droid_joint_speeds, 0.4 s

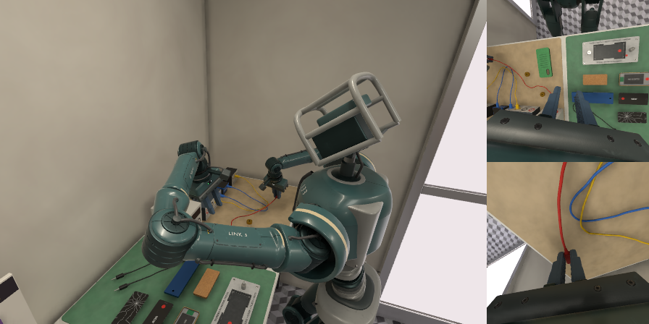R joints 71 65 -83 121 68 -102 149, 370 -333 72, -2 -33 -94, 100 -7 1, 11. L joints 119 50 -99 109 -52 89 -123, 373 159 287, -18 -25 -95, 2 97 -26, 28. Torso joints 423. Base. Camera -66 693 775, 48 -76 -43, -84 -54 3

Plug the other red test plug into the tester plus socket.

[0.15, -0.29, -0.15, 0.26, -0.21, 0.07, -0.74, 1.00, 0.00, 0.00, 0.00, 0.00, 0.00, 0.00, 0.00, 0.74, 0.001, 0.000, 0.000, 0.000]
